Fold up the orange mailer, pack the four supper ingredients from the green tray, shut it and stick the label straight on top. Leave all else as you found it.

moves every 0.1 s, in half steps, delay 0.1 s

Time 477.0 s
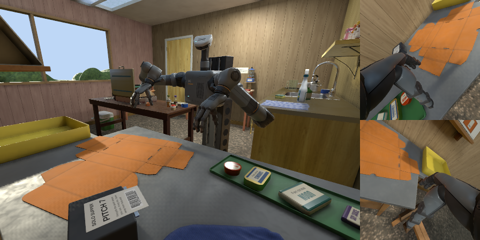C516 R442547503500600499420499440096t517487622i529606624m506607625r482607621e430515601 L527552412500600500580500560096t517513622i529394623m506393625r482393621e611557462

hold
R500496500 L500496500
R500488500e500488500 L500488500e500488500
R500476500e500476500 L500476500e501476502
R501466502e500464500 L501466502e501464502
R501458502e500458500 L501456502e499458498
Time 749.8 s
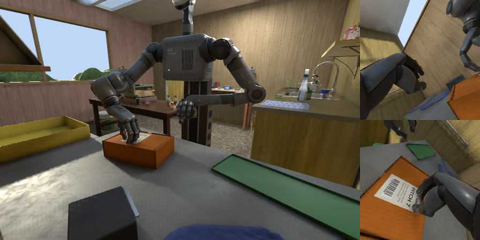C516 R447561402499600500588500453032t518523623i526570624m506571624r485572621e416514498 L500548420484537409507593537018t516470624i525436625m506436625r486436621e597526466

R491514487
hold
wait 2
R494514499
R494504499t499499500i500503500m500502500r500501500 Lt500505500i500495500m500495500r499494500
R493486500t499494500i501507500m500507500r499506500 Lt500511500i501490500m500489500r499489500
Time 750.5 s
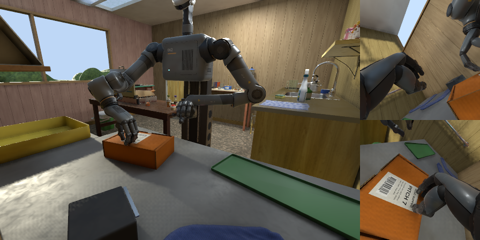C516 R447561400499600499588500452032t518522623i526570625m506571624r485572621e416514497 L500548420484537409507593537019t516471624i525435625m506436625r486436621e597526466

R483462507500502500500t499488500i501512500m500512500r499511500 Lt500516500i501485500m500485500r499488500
R466440521500508500500t500488500i501512500m500512500r499511500 Lt500517500i501484500m500484500r499487500
R446444538502514499500 Lr499489500
R431466551503518498500t500496500
R420484556503520498500
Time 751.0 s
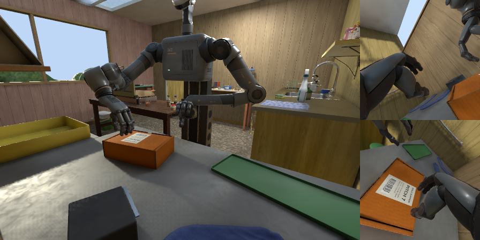C516 R440551404499600500585501448057t517510623i527584625m506584624r484584621e410512502 L500548419484538409507593537056t516489624i527417625m506417625r484419621e597526466

R417490559502522496500
R418488558504522495500 Lr500499500
R423488557505522497500
R433490550503520498500
R448492537502514499500
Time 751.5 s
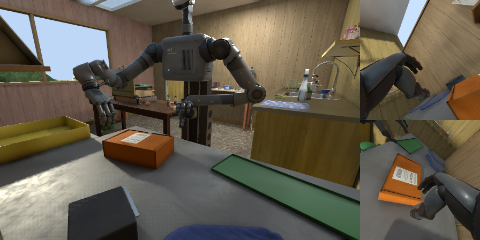C516 R418547420503600502573499431060t517509623i527585625m506585624r484585621e402512521 L500548419483538409507593537060t516492624i527415625m506415625r484415621e597526466

R469494522502508499500
R487498509e491492509
hold
hold
R502500499
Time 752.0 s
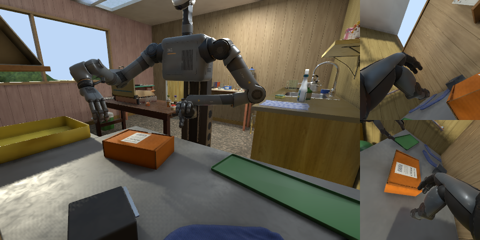C516 R411546426504600503568500426060t517509623i527585625m506585624r484585621e400511527 L500548419484538409507593537060t516492624i527415625m506415625r484415621e597526466

hold
hold
hold
hold
hold
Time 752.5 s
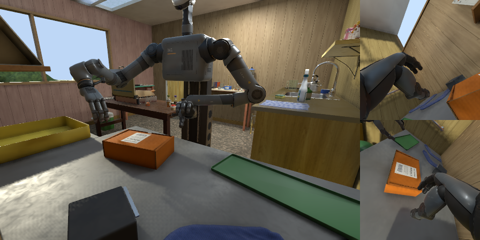C516 R411546426504600503568500426060t517509623i527585625m506585624r484585621e400511527 L500548419484538409507593537060t516492624i527415625m506415625r484415621e597526466

hold
hold
hold
hold
hold
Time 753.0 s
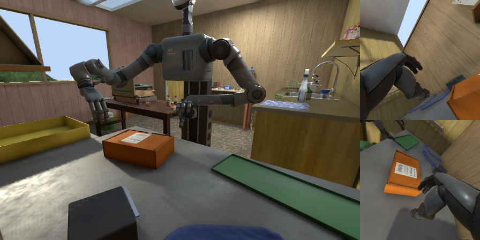C516 R411546426504600503568500426060t517509623i527585625m506585624r484585621e400511527 L500548419484538409507593537060t516492624i527415625m506415625r484415621e597526466

done
